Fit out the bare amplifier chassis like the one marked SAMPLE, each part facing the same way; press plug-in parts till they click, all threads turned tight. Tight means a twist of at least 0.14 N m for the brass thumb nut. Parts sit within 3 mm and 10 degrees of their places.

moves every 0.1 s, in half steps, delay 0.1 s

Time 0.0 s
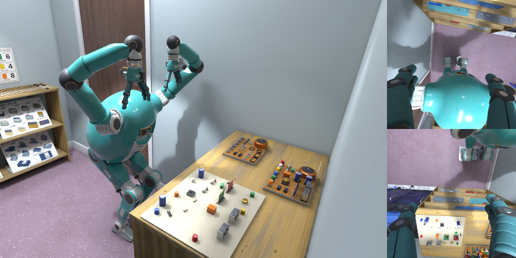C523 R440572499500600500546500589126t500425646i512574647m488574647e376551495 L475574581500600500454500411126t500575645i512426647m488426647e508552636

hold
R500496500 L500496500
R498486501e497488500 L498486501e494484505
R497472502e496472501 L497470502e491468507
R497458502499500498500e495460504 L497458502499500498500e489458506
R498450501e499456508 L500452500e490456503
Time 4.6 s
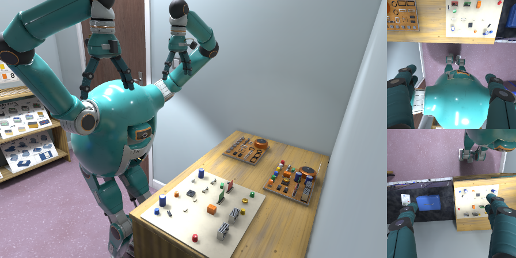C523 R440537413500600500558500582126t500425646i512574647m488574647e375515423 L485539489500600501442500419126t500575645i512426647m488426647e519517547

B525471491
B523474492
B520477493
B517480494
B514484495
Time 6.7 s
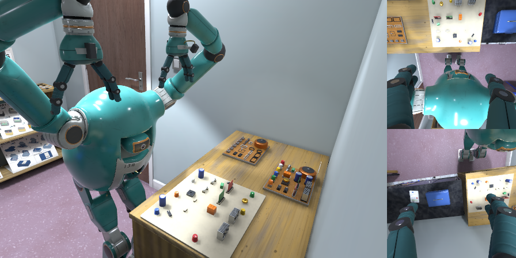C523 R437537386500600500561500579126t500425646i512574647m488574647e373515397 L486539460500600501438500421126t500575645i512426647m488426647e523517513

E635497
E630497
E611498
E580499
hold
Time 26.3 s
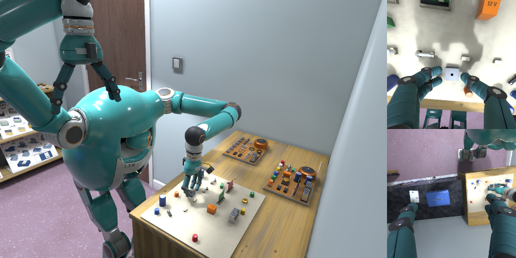C523 R437537386500600500561500579126t500425646i512574647m488574647e373514397 L504642440500600501449500414035t500526645i512475647m488475646e546581501

L500506500t500497500i500504500m500504500
Lt500496500i500505500
Lt500496500m500505500
Lt500496500i500505500m500505500
Lt500496500i500505500m500505500
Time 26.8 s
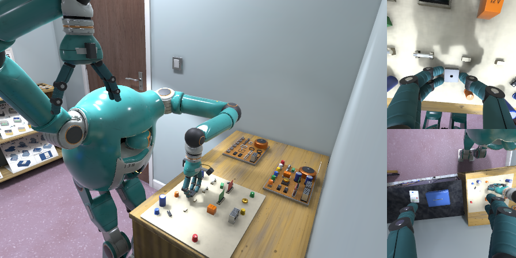C523 R437537386500600500561500579126t500425646i512574647m488574647e373514397 L505644440500600501449500414027t500523645i512478647m488478646e546582501

Lt500501500i500505500m500499500
Lt500501500i500506500m500499500
L500502500500498500500t500496499i500503499m500504499
Lt500490497i500505498m500507498
Lt500487496i500508497m500510497
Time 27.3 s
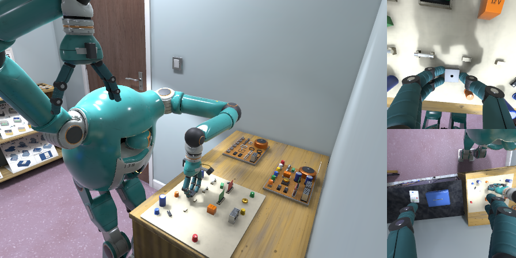C523 R437537386500600500561500579126t500425646i512574647m488574647e373514397 L505643440500600501450501413025t500522645i512480647m488480647e546582501

hold
hold
L500492500
L500480502
L504464504500496500500
L511452513500488500500e504464515
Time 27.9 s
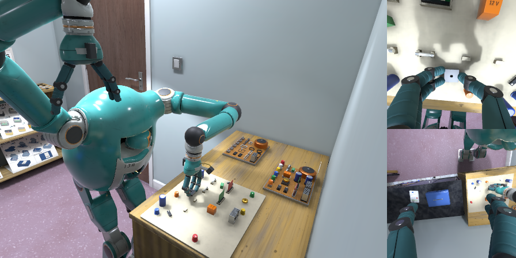C523 R437537386500600500561500579126t500425646i512574647m488574647e373515397 L505642440500600501450501413023t500520645i512480647m488480646e546581502

L523450531500470500500
L537456548500452500500
L551472568500434500500
L561488583500422500500
L568496590500414500500
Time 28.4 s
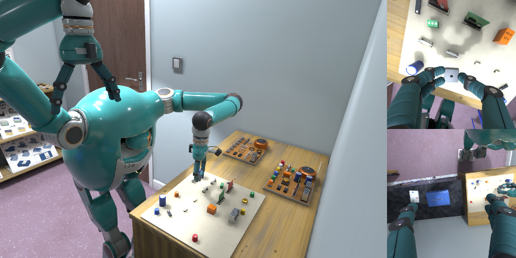C523 R437537386500600500561500579126t500425646i512574647m488574647e373515397 L512630451500600500483500401023t500520645i512480647m488480646e549573515

L570498593500412500500
L568500592502410500500e482472619
L568502592502410500500
L570502593500410500500
L570502595500412500500
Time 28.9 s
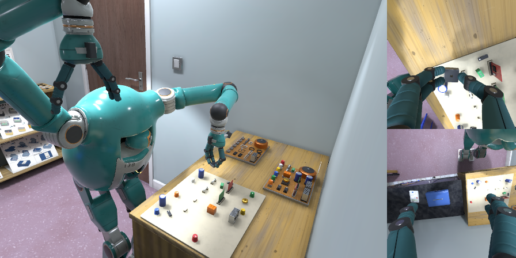C523 R437537386500600500561500579126t500425646i512574647m488574647e373514397 L531630476500600500562500421023t500520645i512480647m488480646e546567548

L568500592500412500500
L568500592500410500500
L570500593500410500500
L570502593500412500500
L570502595500412500500
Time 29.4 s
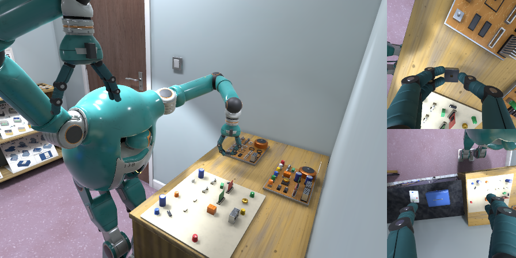C523 R437537386500600500561500579126t500425646i512574647m488574647e373514397 L550630501500600500600500495023t500520645i512480647m488480646e533560573

L568500592500412500500
L561502583502420500500
L552504570500432500500
L542506557500446500500
L531508544500458500500
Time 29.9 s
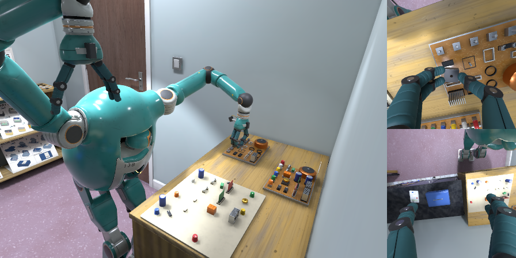C523 R437537386500600500561500579126t500425646i512574647m488574647e373514397 L567631525500600500575500566023t500520645i512480647m488480646e523555582

L523510531502472500500
L514508518502482498500
L507508509
L504506504500498500500
hold
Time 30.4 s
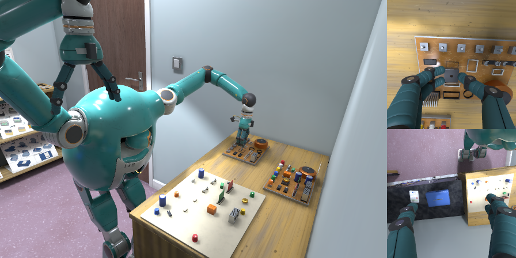C523 R437537386500600500561500579126t500425646i512574647m488574647e373514397 L572633532500600500556500583023t500520645i512480647m488480646e522555583

L500502500
hold
hold
hold
L498504500500498498500
L498508498498498496500
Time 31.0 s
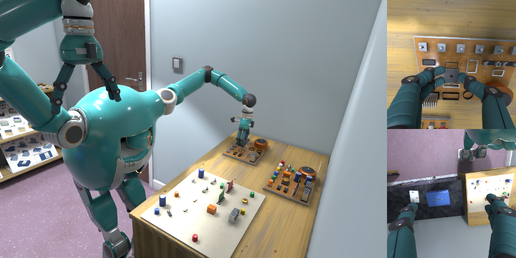C523 R437537386500600500561500579126t500425646i512574647m488574647e373514397 L572633532500600500556500583023t500520645i512480647m488480646e522555583

L498510500
L500510500
L500508500
L500508498
L500506500
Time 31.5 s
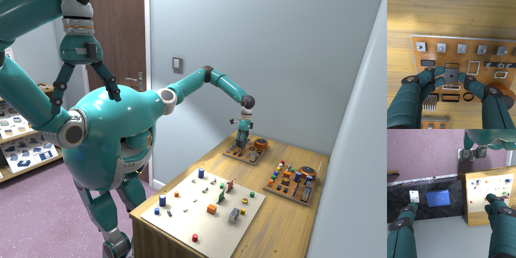C523 R437537386500600500561500579126t500425646i512574647m488574647e373514397 L572636532502600500555499583023t500520645i512480647m488480646e522555583

L500506500
hold
hold
hold
L500506500
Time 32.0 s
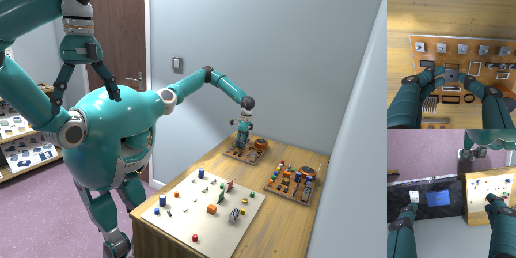C523 R437537386500600500561500579126t500425646i512574647m488574647e373514397 L572637532502600500555499583023t500520645i512480647m488480646e522555583

L500512500
L500516500
L500516500
L500512500
L500508500
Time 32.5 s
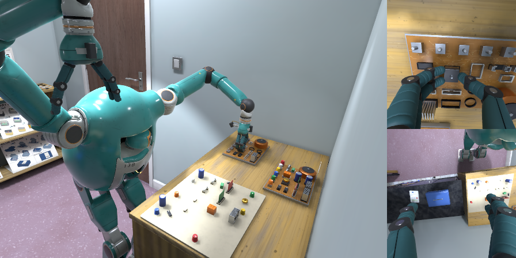C523 R437537386500600500561500579126t500425646i512574647m488574647e373514397 L572640532502600500555499583023t500520645i512480647m488480646e523556583

L500506500
L500504500
hold
L500502500
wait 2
Lt500495499i500504499m500504499
Lt500499500i500501500m500501500
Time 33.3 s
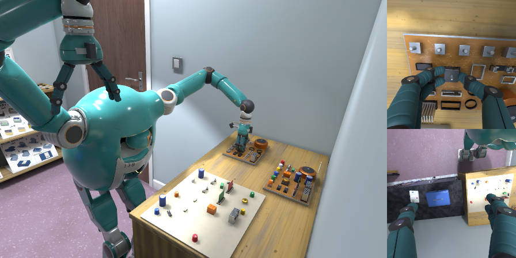C523 R437537386500600500561500579126t500425646i512574647m488574647e373514397 L572641532502600500555500583023t500521645i512480646m488480646e523556583

Lt500502500i500498500m500498500
Lt500503500i500497500m500497500
Lt500504500i500495500m500496500
hold
Lt500503500i500495501m500497500
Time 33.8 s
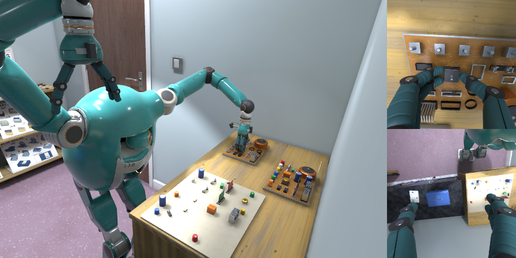C523 R437537386500600500561500579126t500425646i512574647m488574647e373514397 L572641532502600500555499583030t500524646i512478646m488477647e523556583

hold
Li500496501m500498500
Lm500499500
Lt500499500
Li500496501
hold
Li500496501
hold
L500494498i500496501
L498482496500502500500
L496466481500510500500i500499500
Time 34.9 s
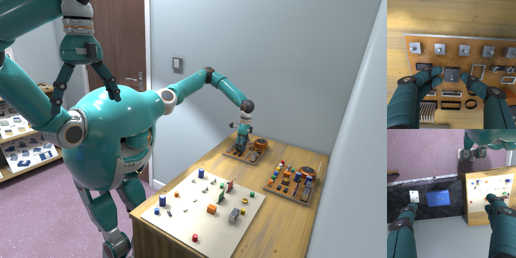C523 R437537386500600500561500579126t500425646i512574647m488574647e373514397 L572641532501600500556500583034t500526645i512473647m488475647e523556583

L493456455500520498500t500501500i500502500
L489460422502534500500t500499500i500502499m500501500
L484476390502548500500t500495499i500504499m500503499
L483490369502556500500t500497500i500504500m500503500e566538433
L481500365502560500500t500497499i500503499e568534417
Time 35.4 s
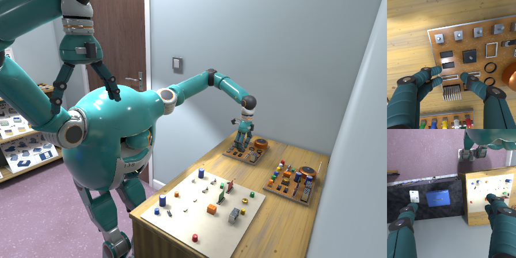C523 R437537386500600500561500579126t500425646i512574647m488574647e373514397 L570632516501600500575499567033t500525645i512474647m488475646e529559577

L479502365500560500500t500494498i500506499m500505499
L477504367500560500500t500499500i500501500m500501500
L479504367500560500500t500496499i500503499m500503499
L479502365500560500500t500503502i500499501m500499501
L479504365500560500500t500503501
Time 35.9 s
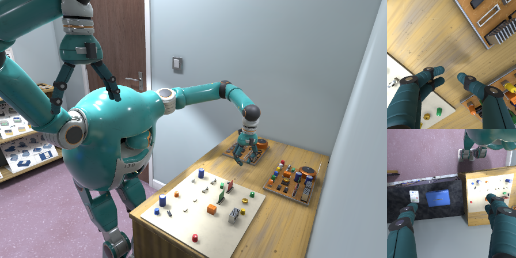C523 R437537386500600500561500579126t500425646i512574647m488574647e373515397 L564632479501600500599499515024t500520644i512479646m488479646e546569551

L479504365500560500500i500499501e518520373
L480504375500556500500e506512380
L482504389500550500500
L486506408498540498500
L488512428500532498500
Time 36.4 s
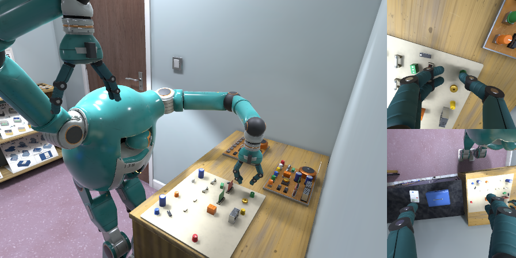C523 R437537386500600500561500579126t500425646i512574647m488574647e373514397 L559633447500600501594500467028t500523645i512478647m488478647e550574518

L492510449500524500500
L494510465498514500500
L498510480498508500500
L499508492
L500506498
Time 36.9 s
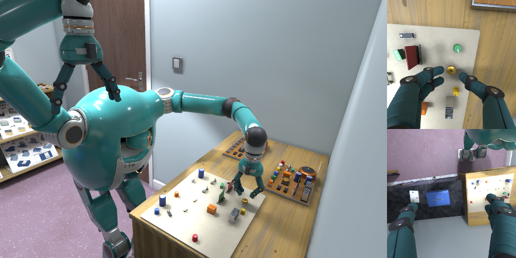C523 R437537386500600500561500579126t500425646i512574647m488574647e373514397 L557636432500600500584500445028t500523645i512478647m488478647e547577505

hold
hold
hold
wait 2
L500508500
L500516500
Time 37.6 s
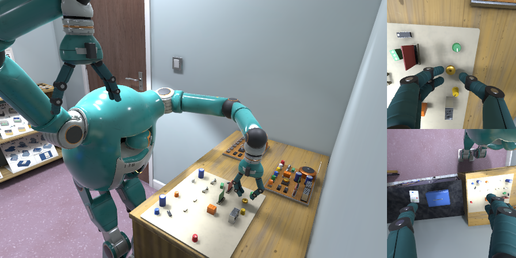C523 R437537386500600500561500579126t500425646i512574647m488574647e373514397 L557637431500600500583500445028t500523645i512478647m488478647e547577505

L500522498
L500522498
L500520500
L500514500
L500508500
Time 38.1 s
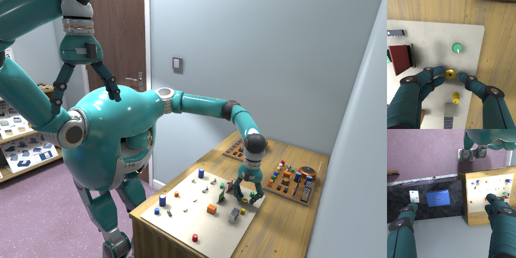C523 R437537386500600500561500579126t500425646i512574647m488574647e373514397 L557642431500600500583500445028t500523645i512478647m488478647e547580504

L500504500t500496500i500504500m500505500
Lt500495500i500505500
L500502500i500505500m500506500
Lt500495500i500505500m500505500
Lt500499500i500501500m500502500
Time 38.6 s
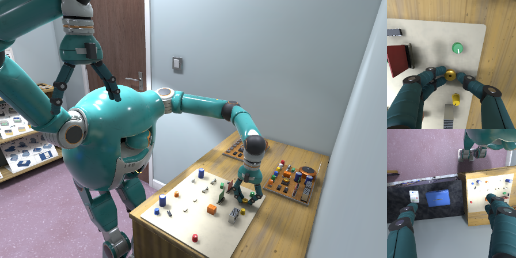C523 R437537386500600500561500579126t500425646i512574647m488574647e373514397 L557643431500600500583500445018t500518645i512482647m488483647e547580504

Lt500494498i500505498m500505498
Lt500491496i500508497m500507497
hold
Lt500491497m500507498
Li500507498
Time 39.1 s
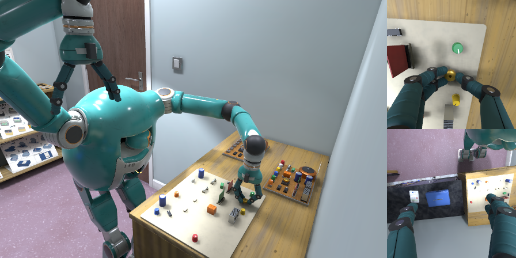C523 R437537386500600500561500579126t500425646i512574647m488574647e373514397 L557643431500600500583500445013t500515644i512485646m488486646e547580504

Li500508498
Lt500491497
Li500508497
L500498502
L500488504t500492497
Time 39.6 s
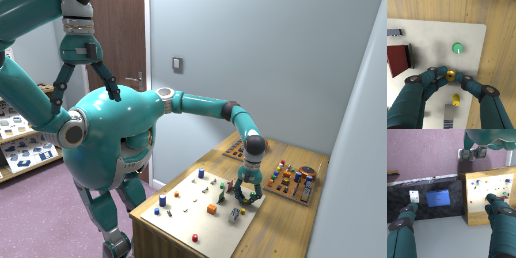C523 R437537386500600500561500579126t500425646i512574647m488574647e373514397 L557643431500600500583500445012t500515645i512485646m488487646e547580504

L501474508500494500500
L505464529500478500500
L508462555500462500500
L515470584500442500500
L518480607500426502500
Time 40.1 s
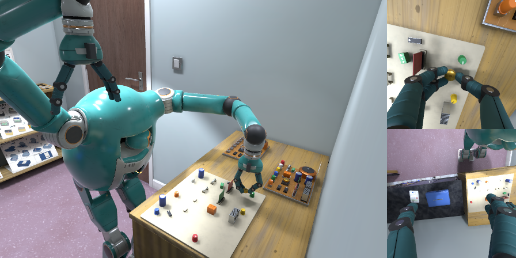C523 R437537385500600500561500579126t500425646i512574647m488574647e373514397 L558636437501600500591499458012t500515645i512485646m488487646e549577511

L519490617500418502500
L517494617500416502500t500490496i500509497m500507497e496478608
L517496617502416502500t500489496m500508497e486472607
L517496619502418502500i500510497m500509497
L519494619500418500500t500488495
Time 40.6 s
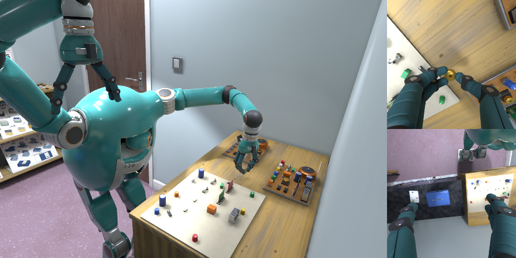C523 R437537386500600500561500579126t500425646i512574647m488574647e373515397 L562633468500600500595500532012t500515645i512485646m488487646e549571541

L519498617500416500500
L519496617500416500500
L519496617500418502500t500492497i500508497m500506498
L519496619502418502500t500494498i500507498m500504499
L517496617502418500500
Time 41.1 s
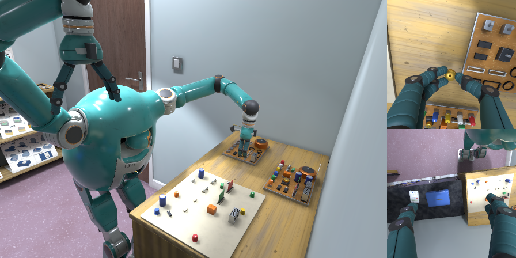C523 R437537386500600500561500579126t500425646i512574647m488574647e373514397 L568632504500600500538500593012t500515645i512485647m488487646e537564568

L516498605500426500500i500506498
L514500590500436500500t500494498
L512502572500448500500m500504499
L510504555500462500500t500495498
L506508539502474500500i500505498m500503499
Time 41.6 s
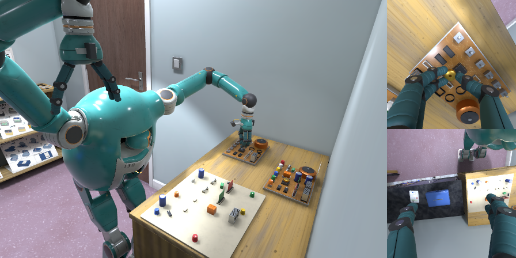C523 R437537386500600500561500579126t500425646i512574647m488574647e373514397 L572632528500600500478500597013t500515645i512485647m488486647e524556582

L503510525502484500500
L503508512500492500500
L502506504500496500500
hold
hold
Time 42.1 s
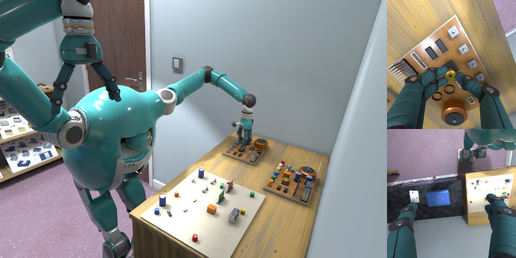C523 R437537386500600500561500579126t500425646i512574647m488574647e373514397 L572634533500600501467499594013t500516645i512485647m488486647e522555583

Lt500494498i500506498m500504498
hold
hold
L500502500t500493497m500505498
L500506500t500492497i500507497
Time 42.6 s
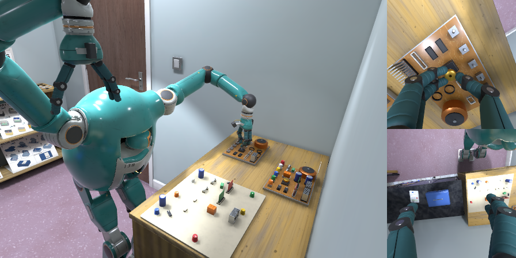C523 R437537386500600500561500579126t500425646i512574647m488574647e373514397 L572634533500600501467499594013t500516645i512485647m488487646e522555583

L500508500498500500500
L500506498i500508497
L500506500t500491497m500506498
L500508500
L500510500t500491496i500508497
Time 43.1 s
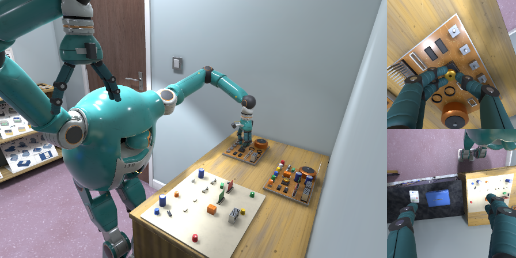C523 R437537386500600500561500579126t500425646i512574647m488574647e373514397 L572636533500600500467500594012t500515645i512485646m488487646e522555583

L500510500
L500508500
L500506500
L500504500i500509497
Lt500490496m500507498
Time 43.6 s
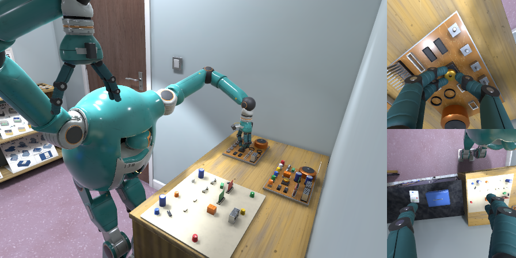C523 R437537386500600500561500579126t500425646i512574647m488574647e373514397 L572638533500600500467500594012t500515645i512485646m488487646e523556583

L498502500
hold
Lt500492497i500508497m500505498
Lt500491496m500506497
L500502500500506500500t500489496i500510497m500507497
L500502500502536500500m500508497
L500500500502570500500t500487495i500511496
L500502500500586500500m500508497
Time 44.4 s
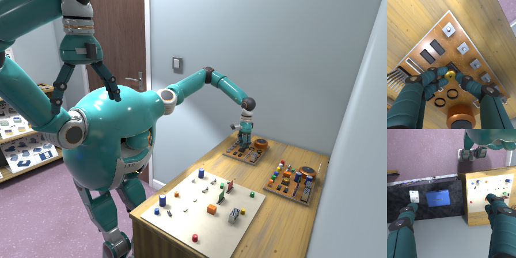C523 R437537386500600500561500579126t500425646i512574647m488574647e373514397 L572638533500600500478500597012t500515645i512485646m488487646e523556583

L500502500500590500500t500488495
L500500500500590500500i500510496
L500500500502590500500
L500502500502588498500
L500502500500588498500
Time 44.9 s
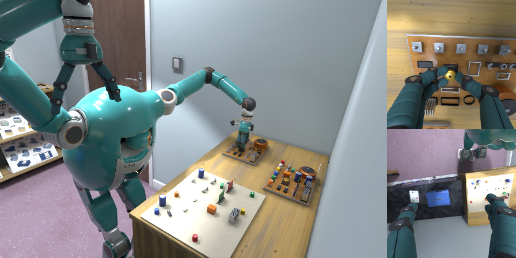C523 R437537386500600500561500579126t500425646i512574647m488574647e373514397 L573638533500600500563500578011t500515645i512485646m488487646e523556583

L500500500500590500500
L500500500502590500500
L500502500502590500500
L500502500500590500500
L500500500500588498500
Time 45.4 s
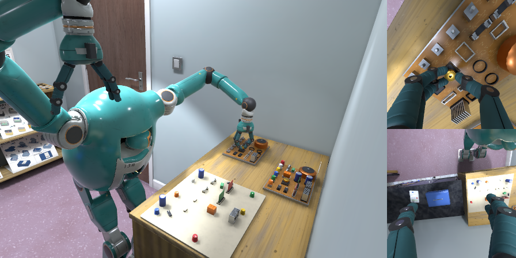C523 R437537386500600500561500579126t500425646i512574647m488574647e373514397 L573638532500600500600500505011t500515645i512485646m488487646e523556582

L500500500500588498500
L500500502500588500500
L500500502502588500500
L500502500502588498500
L500502500500590498500
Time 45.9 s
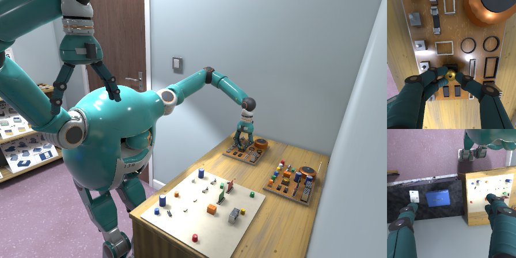C523 R437537386500600500561500579126t500425646i512574647m488574647e373514397 L573638532500600500571500429011t500515645i512485646m488487646e523556582

L500500502500590500500
L500500502500588500500
L500500500500588500500m500507498
L500500500500590498500
L500500500500590498500t500490496i500509497m500505498
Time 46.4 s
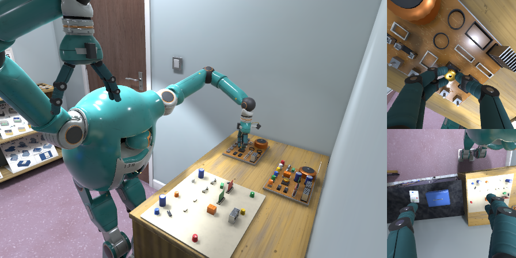C523 R437537386500600500561500579126t500425646i512574647m488574647e373514397 L572638532500600500495500400012t500515645i512485646m488487646e523556582

L500500500500588500500t500492497i500507498m500505499
L500502500500588500500t500490496i500508497m500505498
L500502500500590498500t500492497i500507498m500504499
L500500500500590498500
L500500500502588500500t500491496i500508497m500506498
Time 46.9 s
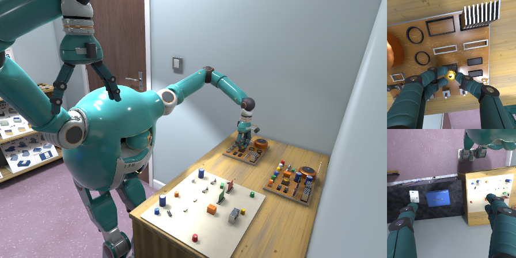C523 R437537386500600500561500579126t500425646i512574647m488574647e373514397 L572638532500600500428500431012t500515645i512485646m488487646e523555583

L500502500502588500500t500489496i500510497m500507498
L500502498500590500500t500490496
L500500498500590500500
L500502500500588500500i500509497m500506498
L498502500500588500500
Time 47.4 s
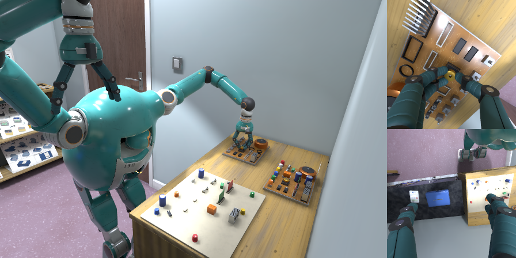C523 R437537386500600500561500579126t500425646i512574647m488574647e373514397 L572638533500600500401500515012t500515645i512485647m488487647e523555582

L498502498500590500500t500491497i500508497m500505498
L498502498500578500500t500492497
L498502498500544500500
L498502498500516500500i500507497
hold
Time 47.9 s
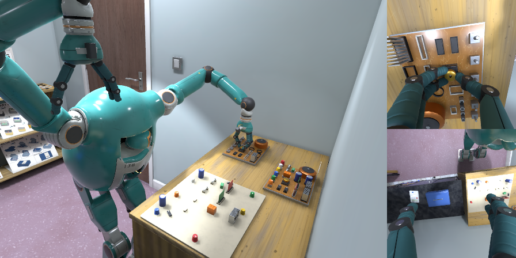C523 R437537386500600500561500579126t500425646i512574647m488574647e373514397 L572638533501600500427501569012t500515645i512485646m488487646e523555583

hold
Lt500494498i500506498m500503499
Lt500498499i500502499m500501499
Lt500501500i500499500m500499500
Lt500502500i500498500m500498500
Lt500503500i500497500m500497500
Lt500504500i500496500m500495500
Lt500508500i500493500m500490500
Lt500506500m500490500
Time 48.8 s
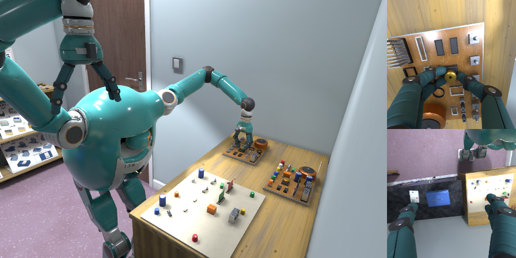C523 R437537386500600500561500579126t500425646i512574647m488574647e373514397 L572638532501600500429501570021t500520645i512481646m488482646e523555583

Lm500494500
Lm500498500
L500500500500492500500m500501500
L498500500498452498500
L498500500496410498500
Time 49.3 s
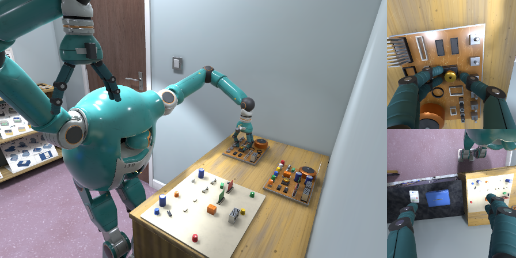C523 R437537386500600500561500579126t500425646i512574647m488574647e373514397 L572638532501600500427500568032t500525645i512476646m488475646e523555583

L500500498498392498500
L500500498500388500500
L500500498500388500500
L500500498500388500500
L500500496500388500500
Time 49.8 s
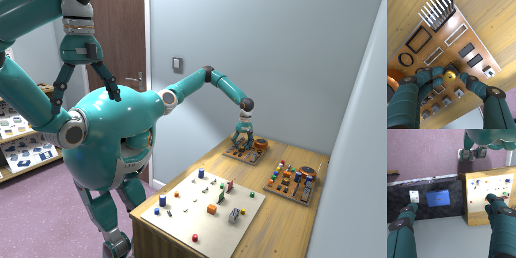C523 R437537386500600500561500579126t500425646i512574647m488574647e373514397 L572638532502600501405503470031t500525645i512476646m488476646e522554582

L500500498500388500500
L502500498500388500500
L502502498500388500500
L502500498500388498500
L502500500500388498500
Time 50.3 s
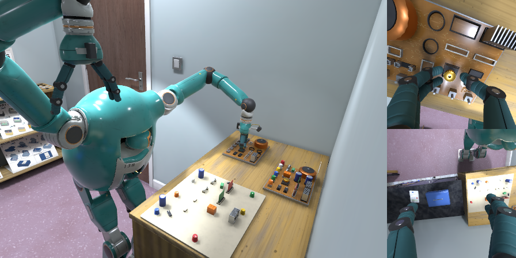C523 R437537386500600500561500579126t500425646i512574647m488574647e373514397 L572639531500600503479503402031t500525645i512476646m488476646e524556581

L502500502500388500500
L502500500500388500500
L502500500500388500500
L502502502498388500500
L502500502500388500500
